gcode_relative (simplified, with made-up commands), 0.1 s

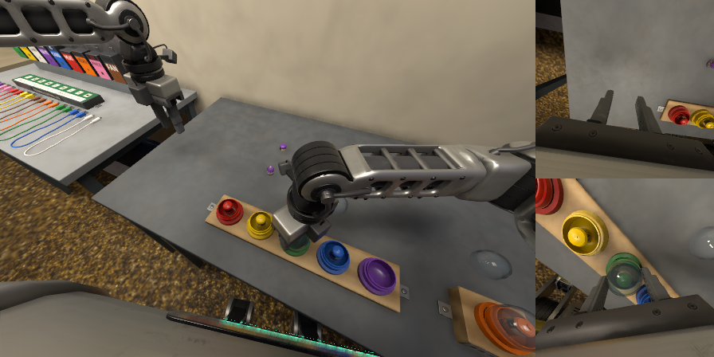R 274 -24 53, 0 0 -100, 71 -70 0, 58. L 469 330 158, 0 0 -100, -30 -95 0, 40. Base. Head 10 51. Camera 114 13 431, 62 11 -77, 18 -98 0

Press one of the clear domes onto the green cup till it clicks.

T1 G91 G1 X0.0 Y0.0 Z-0.6 A0.0 B0.0 C0.0 S49.1
